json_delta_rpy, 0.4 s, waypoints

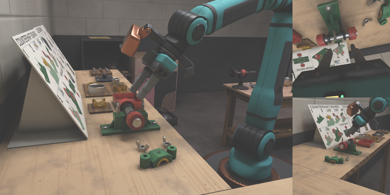R 605 225 118, 61 12 -78, -18 98 1, 58. Camera 691 877 310, -16 -94 -30, -99 16 3

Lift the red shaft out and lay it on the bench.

{"arm": {"position": {"x": 17.2, "y": -6.9, "z": -30.0}, "rotation": {"roll": -0.3, "pitch": -0.4, "yaw": -2.1}}}
